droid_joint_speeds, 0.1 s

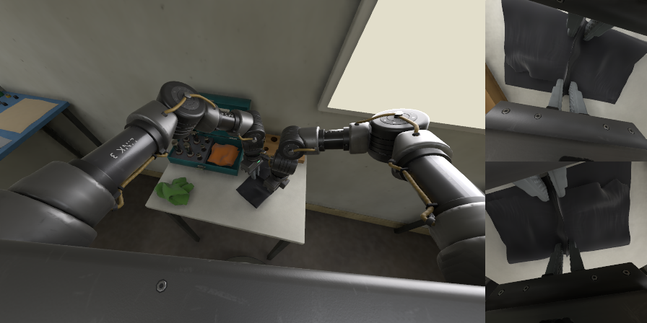R joints 76 13 -111 93 -63 -17 115, 470 -90 14, 5 6 -100, 80 -60 1, 13. L joints 82 -8 -127 62 -49 16 40, 528 -15 15, -9 -12 -99, -80 60 0, 13. Torso joints 827. Base. Head 5 55. Camera 121 6 693, 57 5 -82, 9 -100 0

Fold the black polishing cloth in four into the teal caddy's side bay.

[0.00, 0.00, 0.00, 0.01, 0.00, -0.01, 0.00, 0.88, -0.01, 0.00, 0.00, -0.03, 0.00, 0.04, -0.02, 0.88, 0.000, 0.000, 0.000, 0.00, 0.00, 0.00]
